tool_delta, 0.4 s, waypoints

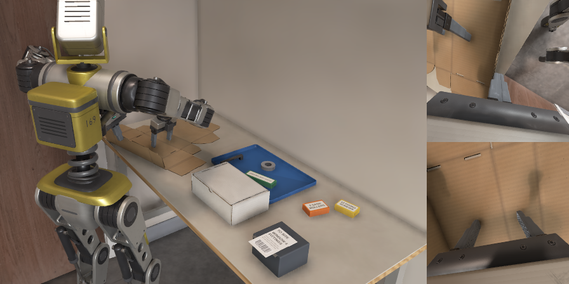R -220 849 1658, -16 98 14, 66 0 75, 80. L -380 793 1577, 24 96 15, -63 28 -73, 0. Base. Camera 865, 0 46 89, 100 -1 0

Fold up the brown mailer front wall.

R497499511500500499501 L499451520476490499500 B500500500
